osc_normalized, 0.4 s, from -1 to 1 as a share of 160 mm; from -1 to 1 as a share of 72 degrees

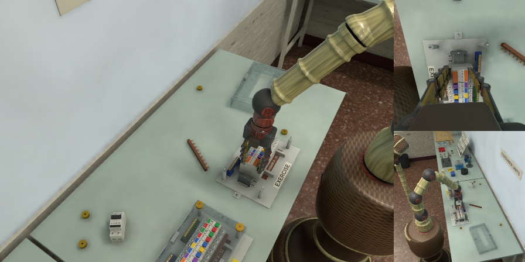R 466 133 79, 1 0 -100, 98 -20 1, 57. Base. Camera 421 829 975, 23 -63 -74, -94 -34 0

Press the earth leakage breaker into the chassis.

[-0.012, -0.025, -0.072, 0.000, 0.000, 0.000, 0.13, 0.000, 0.000, 0.000]
